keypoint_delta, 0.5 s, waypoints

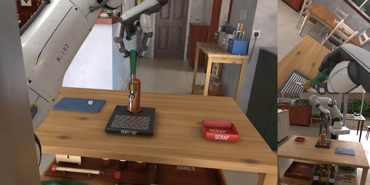R -13 151 840, 0 100 -1, -99 0 13, 29, tips 23 42 177, 34 94 178, 9 92 178, -14 61 79, -31 59 72. Camera 443, 1 34 94, 100 -3 0

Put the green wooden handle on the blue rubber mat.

R500499498491501471509501530t499497500i500499500m500502500r500497509l501497509
